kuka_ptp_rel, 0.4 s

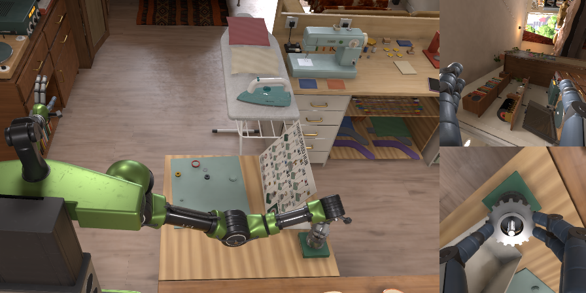R joints 81 55 56 32 -85 130, 250 -910 896, 0 0 -100, -89 45 0, 52, tips 0 -35 146, 12 34 147, -12 35 147. L joints 0 18 138 0 -87 0, 643 220 1176, 95 0 32, 32 0 -95, 126, tips 0 75 145, 12 -74 147, -12 -74 147. Torso joints 476. Base. Camera -622 -440 2203, 70 -3 -71, 3 -100 7

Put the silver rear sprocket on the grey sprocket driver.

R: PTP_REL {A1 1.73, A2 -4.99, A3 7.46, A4 5.20, A5 2.21, A6 -1.29}
R: GRIP(37.3)
L: PTP_REL {A1 -0.01, A2 0.01, A3 0.05, A4 -0.01, A5 -0.04, A6 0.00}
